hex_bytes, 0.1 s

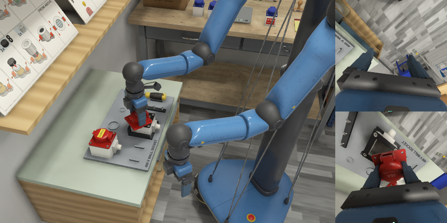R -125 895 895, 0 100 0, 55 0 -84, 57. L 26 902 601, 0 100 0, 46 0 -89, 94. Base. Camera 1025, -1 69 72, 100 1 0

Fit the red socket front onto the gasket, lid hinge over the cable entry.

81B7D97FE7FD7FD8E67D4800800800800800800000800800800
